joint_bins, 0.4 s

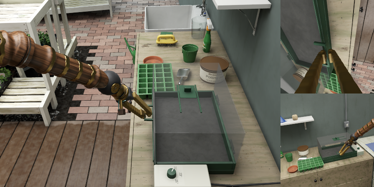R joints -42 12 120 1 14 -54, 621 541 103, 41 38 -83, -89 0 -45, 7. Camera 654 -444 983, -4 79 -61, 100 2 -4

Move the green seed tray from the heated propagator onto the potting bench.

128 129 130 131 124 126 48
